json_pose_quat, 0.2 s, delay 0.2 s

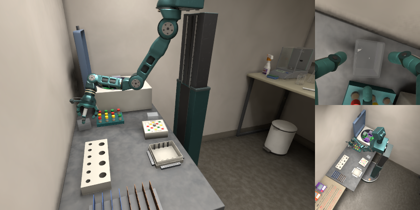R 555 -145 74, 26 -12 -96, -28 -96 5, 79, tips 0 -48 153, 41 24 152, -41 24 152. Base. Camera 526 893 610, -37 -83 -42, -92 40 3
{"arm": {"position": [0.555, -0.145, 0.074], "rotation": [0.042, 0.980, -0.136, 0.138], "gripper": 0.079, "thumb": [0.000, -0.048, 0.153], "index": [0.041, 0.024, 0.152], "middle": [-0.041, 0.024, 0.152]}, "base": [0.000, 0.000, 0.000]}

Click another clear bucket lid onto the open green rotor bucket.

{"arm": {"position": [0.558, -0.146, 0.065], "rotation": [0.041, 0.980, -0.138, 0.141]}}
